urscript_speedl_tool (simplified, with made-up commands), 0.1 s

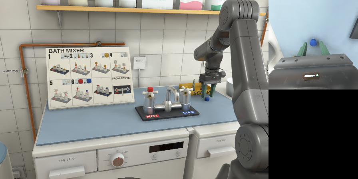R 412 432 1074, 0 100 0, -93 0 -37, 44. Base. Camera 471, 1 36 93, 100 -3 0

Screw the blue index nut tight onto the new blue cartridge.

speedl(in_tool([0.007, -0.007, 0.050, 0.00, 0.00, 0.00]), a=5)
rq_move(153)
set_base([0.000, 0.000, 0.00])
